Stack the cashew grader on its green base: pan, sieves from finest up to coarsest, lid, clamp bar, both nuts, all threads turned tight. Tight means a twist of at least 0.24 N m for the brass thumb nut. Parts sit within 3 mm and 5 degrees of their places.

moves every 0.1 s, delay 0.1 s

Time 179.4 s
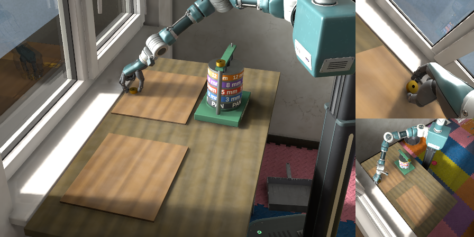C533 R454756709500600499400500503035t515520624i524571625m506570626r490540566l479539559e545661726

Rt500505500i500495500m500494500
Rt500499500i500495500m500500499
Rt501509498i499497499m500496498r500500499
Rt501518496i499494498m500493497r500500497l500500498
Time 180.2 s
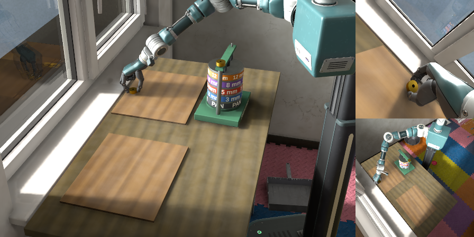C533 R453756709500600500400500503027t515524624i524567625m507566625r490540563l479539557e544661726

R501495499r500500497l500500498
R501490499
R501480499t501522494i498489497m500489496r500501497l500500498
R502471499
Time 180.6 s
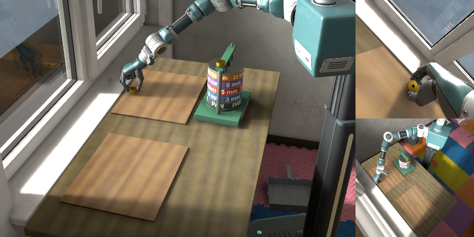C533 R453754709500600500400500503027t515524624i524566625m506565625r490540560l479539554e545660726

R501461500
R501457500r500501499l500501498
R501458499e508481509
R502465499
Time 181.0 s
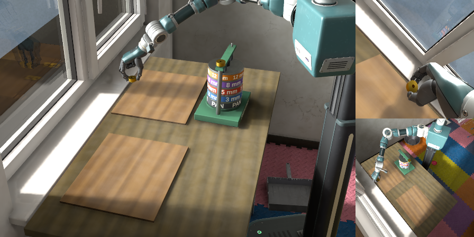C533 R453739709499600500400499503027t515524624i524566625m506565625r490541557l479540552e549654731

R501476499r499501499l500501499
R501486499
R501493499
hold
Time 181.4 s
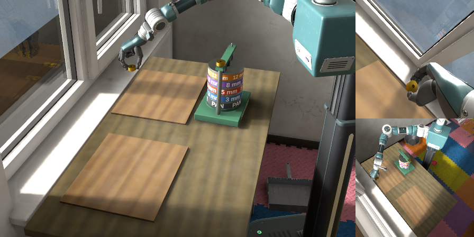C533 R453728709500600499400500503027t515524624i524566625m506565625r490542556l478541551e551650733

hold
hold
B499503499
B497510495
B494522489
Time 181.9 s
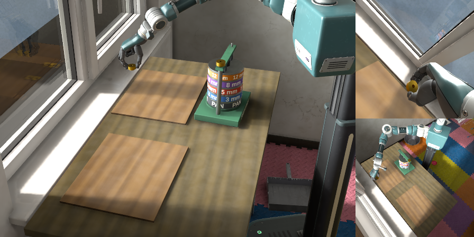C533 R454728709500600499400500503027t515524624i524566625m506565625r490542556l478541551e552650733

B491534482
B489545477
B487553473
B485559470
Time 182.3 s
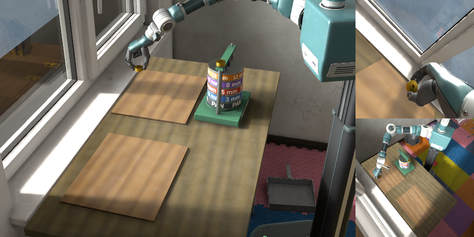C533 R463728705500600499400500507027t515524624i524566625m506565625r490542556l478541551e562649725

B484563468
B483566466
B484566466
B484565467
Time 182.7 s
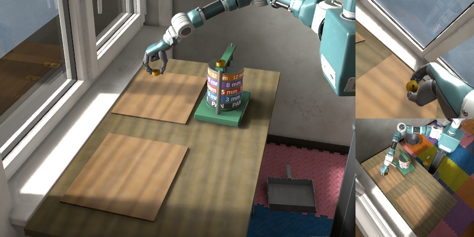C533 R481728696500600500401500516027t515524624i524566625m506565625r490542556l478541551e581650706

B485561469
B486555472
B488547476
B491537480
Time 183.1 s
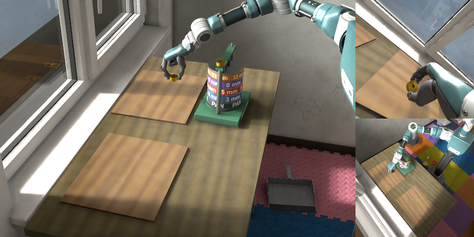C533 R499727684499600500403499525027t515524624i524566625m506565625r490542556l478541551e599650686

B493527485
B496516491
hold
hold
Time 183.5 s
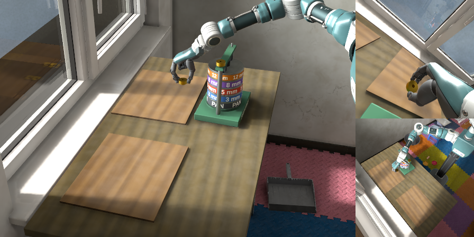C533 R506728679499600500405500530027t515524624i524566625m506565625r490542556l478541551e607650676

hold
hold
R501498497
Rt500522494r500501500
